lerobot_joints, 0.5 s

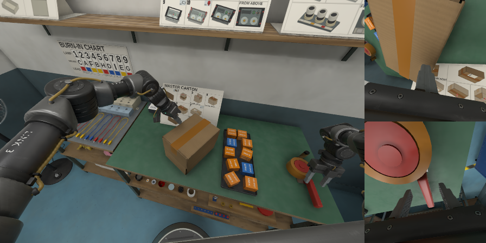R joints 67 58 -122 38 -70 32 -88, 310 -693 62, -35 13 -93, -34 -94 0, 60. L joints 89 5 -104 60 -51 22 106, 627 -34 233, -1 -49 -87, 73 59 -34, 0. Torso joints 863. Base. Head -5 47. Camera 130 -8 759, 68 -6 -73, -9 -100 0
{"right_j1.pos": 67.1, "right_j2.pos": 58.3, "right_j3.pos": -121.6, "right_j4.pos": 37.5, "right_j5.pos": -69.6, "right_j6.pos": 32.2, "right_j7.pos": -88.0, "right_grip.pos": 54, "left_j1.pos": 88.8, "left_j2.pos": 4.8, "left_j3.pos": -104.1, "left_j4.pos": 60.4, "left_j5.pos": -51.1, "left_j6.pos": 21.8, "left_j7.pos": 105.7, "left_grip.pos": 0, "t1.pos": 863.1, "forward.pos": 0.0, "left.pos": 0.0, "turn_left.pos": 0.0, "pan.pos": -5.0, "tilt.pos": 46.6}

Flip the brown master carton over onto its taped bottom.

{"right_j1.pos": 73.4, "right_j2.pos": 58.8, "right_j3.pos": -116.6, "right_j4.pos": 48.2, "right_j5.pos": -75.3, "right_j6.pos": 24.1, "right_j7.pos": -80.8, "right_grip.pos": 64, "left_j1.pos": 93.9, "left_j2.pos": 8.1, "left_j3.pos": -110.9, "left_j4.pos": 81.0, "left_j5.pos": -45.8, "left_j6.pos": 7.5, "left_j7.pos": 92.1, "left_grip.pos": 22, "t1.pos": 865.1, "forward.pos": 0.0, "left.pos": 0.0, "turn_left.pos": 0.0, "pan.pos": -5.1, "tilt.pos": 46.6}
